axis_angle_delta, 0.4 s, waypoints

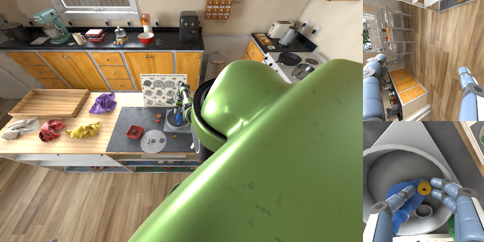R 490 -586 73, 0 0 -100, 0 -100 0, 27, tips 0 -23 146, 12 21 147, -12 22 147. L 408 407 267, 71 41 -57, -49 -28 -82, 126, tips 0 75 145, 12 -74 147, -12 -74 147. Base. Head -54 56. Camera 75 -59 922, 33 -45 -83, -81 -59 0

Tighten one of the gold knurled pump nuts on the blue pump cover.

right position: 0.1 0.0 0.0; rotation: -0.13 -0.47 -0.87 0.4; gripper: 1.8; thumb: 0.0 0.5 0.0; index: 0.0 -0.5 0.0; middle: 0.0 -0.5 0.0
left position: 0.0 0.0 0.0
base: 0.0 0.0 0.0
